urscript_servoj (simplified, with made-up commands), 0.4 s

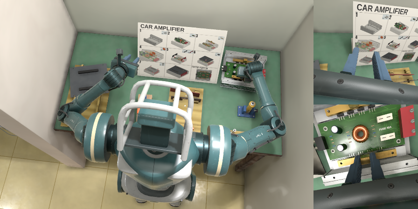R joints 42 50 -47 77 -124 72 22, 545 -395 59, 25 -2 -97, -7 -100 0, 19. L joints 29 39 -26 139 -152 88 36, 462 163 293, 78 -22 -58, -27 -96 1, 30. Torso joints 467. Base. Camera -213 -45 1539, 35 6 -93, 12 -99 -2
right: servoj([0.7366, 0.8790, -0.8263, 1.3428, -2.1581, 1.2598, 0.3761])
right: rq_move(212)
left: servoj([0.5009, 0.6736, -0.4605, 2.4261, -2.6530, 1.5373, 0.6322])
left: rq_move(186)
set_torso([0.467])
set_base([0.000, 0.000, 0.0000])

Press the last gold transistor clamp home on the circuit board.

right: servoj([0.6995, 0.8895, -0.8295, 1.3606, -2.1653, 1.2196, 0.3828])
right: rq_move(255)
set_base([0.000, 0.000, 0.0004])
